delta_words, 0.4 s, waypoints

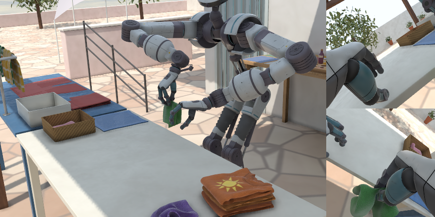R -1 626 2100, 4 100 2, -85 5 -53, 0, tips 17 42 154, 30 60 154, 9 64 155. L 39 681 1897, -56 82 -15, 79 58 22, 44, tips 21 -26 153, 29 -90 155, 6 -90 154. Base. Camera 747, -2 30 95, 100 5 0

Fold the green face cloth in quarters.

R down 9 tipright 1 close 1t509541483i498476488m499486493 L right 11 down 7 away 9 tipnear 1 tipleft 2 open 1t500500500 B500500500
